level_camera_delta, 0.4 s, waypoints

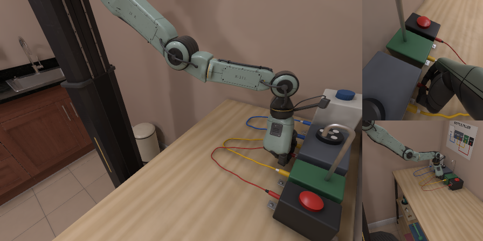R 339 478 441, 50 84 19, -60 50 -62, 0, tips 23 43 129, 24 67 131, 8 54 76, -14 52 67. Base. Camera 520, -5 56 83, 100 9 0

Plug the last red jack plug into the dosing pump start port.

R510499491500500500500t504519489i504482488m500500500r500500500 B500500500
